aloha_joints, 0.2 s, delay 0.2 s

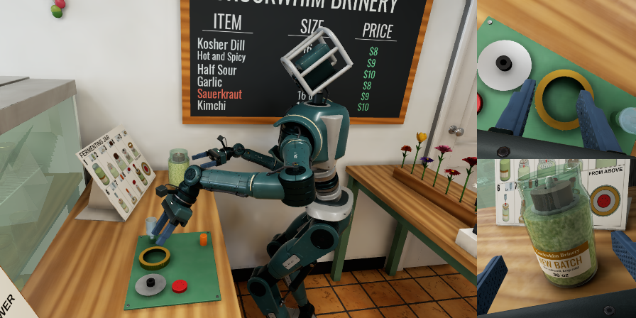R joints 17 8 -26 99 -125 36 -37, 539 32 908, 61 77 -15, 78 -62 0, 110. L joints 95 111 -107 118 -130 65 70, 328 601 908, 36 45 -82, 79 -62 0, 44. Torso joints 368. Base. Camera -183 1214 1454, 37 -86 -36, -91 -42 5
[1.662, 1.936, -1.860, 2.053, -2.276, 1.133, 1.215, 0.40, 0.297, 0.145, -0.462, 1.728, -2.184, 0.636, -0.640, 1.00, 0.368, 0.000, 0.000, 0.000]

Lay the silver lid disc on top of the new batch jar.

[1.697, 1.988, -1.958, 1.894, -2.312, 1.045, 1.233, 0.40, 0.295, 0.147, -0.464, 1.723, -2.177, 0.629, -0.648, 1.00, 0.371, 0.000, 0.000, 0.000]
